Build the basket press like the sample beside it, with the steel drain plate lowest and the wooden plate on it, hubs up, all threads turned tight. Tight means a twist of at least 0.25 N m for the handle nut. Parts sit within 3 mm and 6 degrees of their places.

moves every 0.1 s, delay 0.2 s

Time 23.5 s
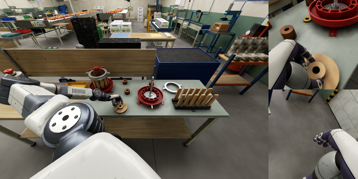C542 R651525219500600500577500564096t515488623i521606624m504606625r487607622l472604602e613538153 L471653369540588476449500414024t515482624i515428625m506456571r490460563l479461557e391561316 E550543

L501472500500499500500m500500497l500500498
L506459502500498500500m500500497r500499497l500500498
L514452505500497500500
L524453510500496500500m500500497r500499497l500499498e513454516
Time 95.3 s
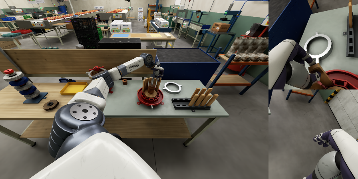C542 R651525219500600500577500564096t515488623i521606624m504606625r487607622l472604602e613538153 L551615406516597482415505447001t516466624i517445626m507455563r490457556l478458551e456580357 E550543

L498506499500500498500
L498506499501500498500
L498505499
L499505500
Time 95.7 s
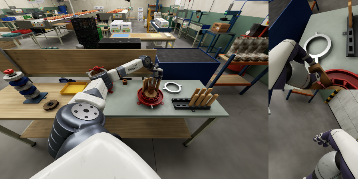C542 R651525219500600500577500564096t515488623i521606624m504606625r487607622l472604602e613538153 L551617406519597483415507447001t516466624i517445626m507455563r490457556l478458551e454581356 E550543

L500504500
hold
Lt501485495i503517493
hold
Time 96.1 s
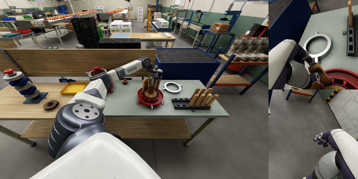C542 R651525219500600500577500564096t515488623i521606624m504606625r487607622l472604602e613538153 L550619406520597483415508447001t516466624i517445626m507455563r490457556l478458551e453582356 E550543

hold
L500501501t500492498i500509497
L500500500t499500500i499500500
L500499500t499502500i499498500
L500497500t500504500i499496500
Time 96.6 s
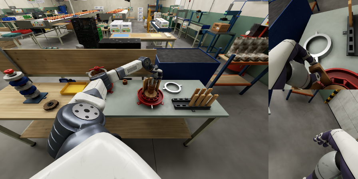C542 R651525219500600500577500564096t515488623i521606624m504606625r487607622l472604602e613538153 L550619406520597483415508447002t516467624i519444626m507455563r490457556l478458551e453582356 E550543

L500487500t500509500i499488499m500501503r500501502l500501501
L501476500t500509500i498488499m500501506r501503503l501503503
L504469498500496500500t500503500i498492499r500502506l500501504
L510470493499492500500t499500500i498498500m500500506r500501504l501501503
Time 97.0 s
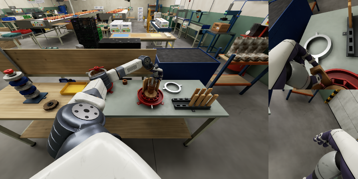C542 R651525219500600500577500564096t515488623i521606624m504606625r487607622l472604602e613538153 L550614406520597483415508447015t516475624i517434625m507456566r490459557l478460552e453580356 E550543

L522472486499488500500m500500505l501500506
L533476480499485500500m500500502r500500502
L541482476499482501500t500499500m500500502r500500502e528496504
L545487474499481501500r500500502e536498503
